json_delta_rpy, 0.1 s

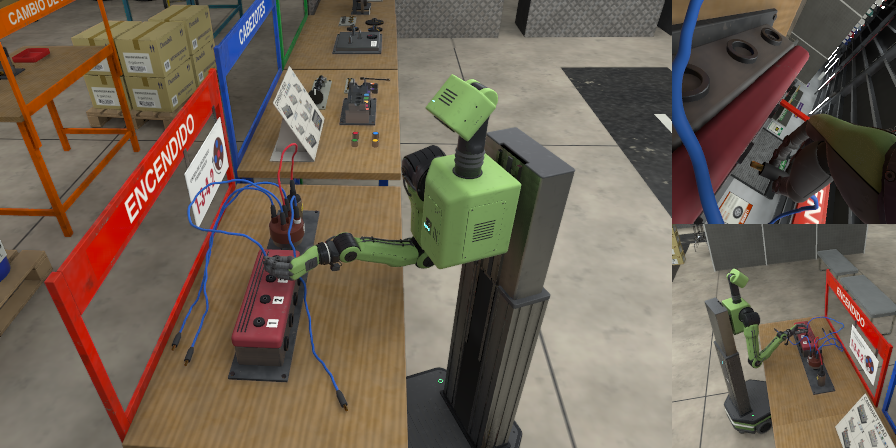R 508 -223 184, 82 -58 -2, 58 82 0, 9, tips 14 32 125, 30 54 126, 3 57 126, -13 54 122. Base. Camera 655 922 1149, -23 -77 -59, -95 31 -3

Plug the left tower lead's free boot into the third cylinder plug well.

{"arm": {"grip": 0.00}}
